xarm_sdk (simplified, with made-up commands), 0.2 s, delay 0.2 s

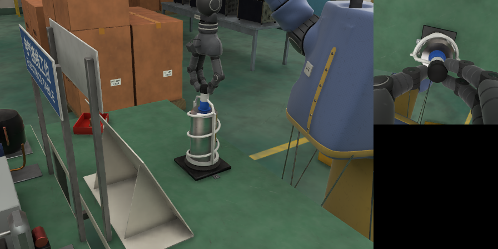R 543 4 308, 0 1 -100, 49 -87 -1, 21, tips 0 -22 175, 15 22 177, -15 21 176. Camera 807 1102 720, -16 -88 -44, -98 17 1
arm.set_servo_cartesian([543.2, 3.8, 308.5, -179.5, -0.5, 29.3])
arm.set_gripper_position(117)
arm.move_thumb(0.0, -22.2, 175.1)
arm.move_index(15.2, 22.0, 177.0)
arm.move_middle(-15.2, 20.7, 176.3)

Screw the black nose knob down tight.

arm.set_servo_cartesian([544.1, 2.3, 308.3, -179.4, 0.1, -15.8])
arm.set_gripper_position(34)
arm.move_thumb(0.0, 3.2, 162.7)
arm.move_index(15.2, 1.9, 169.2)
arm.move_middle(-15.2, 3.8, 169.5)
